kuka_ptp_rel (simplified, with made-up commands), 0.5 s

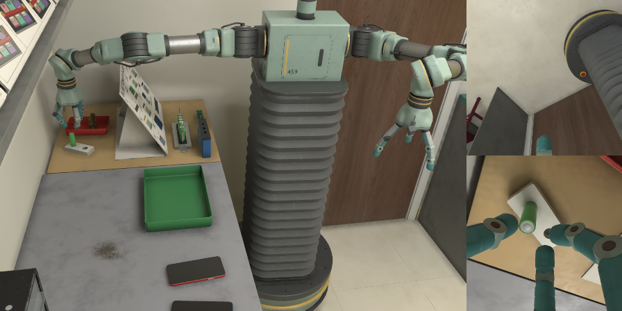R joints 104 71 109 47 39 83 -49, 61 -828 104, 0 0 -100, -4 100 0, 25, tips 0 -34 147, 12 7 147, -11 7 147. L joints 98 36 -86 91 -126 122 -77, 534 198 258, 0 0 -100, 0 -100 0, 142, tips 0 82 147, 71 -41 147, -71 -41 147. Torso joints 483. Base. Camera 1561 -407 929, -83 9 -54, 9 100 3

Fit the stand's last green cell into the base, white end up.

R: PTP_REL {A1 -1.45, A2 0.38, A3 2.43, A4 -1.47, A5 -0.94, A6 -0.45, A7 1.27}
L: PTP_REL {A1 -0.01, A2 -0.03, A3 -0.01, A4 -0.06, A5 0.00, A6 -0.01, A7 -0.03}
